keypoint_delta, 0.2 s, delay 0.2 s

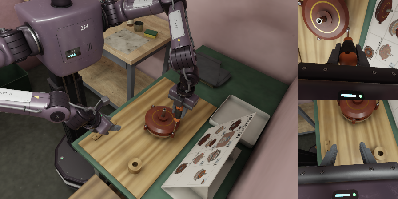R -89 713 540, 47 74 47, 70 1 -71, 52. L 183 694 599, 0 100 0, 80 0 -60, 33. Base. Camera 924, 6 72 69, 100 -8 0

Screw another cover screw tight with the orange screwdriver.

R501500499500500501500501501 L500506502460499488538499511 B500500500
